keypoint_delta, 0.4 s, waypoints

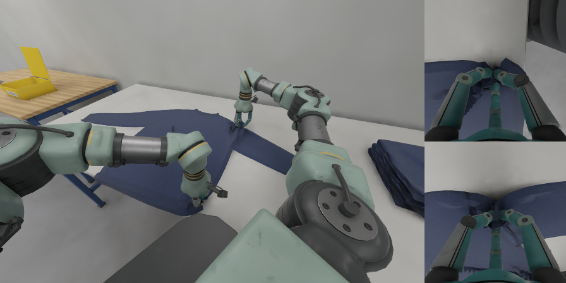R 157 440 647, 0 100 0, 14 0 -99, 4, tips 0 -6 147, 8 8 146, -10 8 146. L -48 473 239, 0 100 0, -1 0 -100, 5, tips 0 4 146, 10 -8 146, -12 -7 146. Base. Head -41 41. Camera 490, 0 66 75, 100 0 0

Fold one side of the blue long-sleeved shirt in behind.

R500500500497501520503501481t500524484i473481477m527483479 L501503503499500481500501517t500477484i472519477m528516479 B500500500
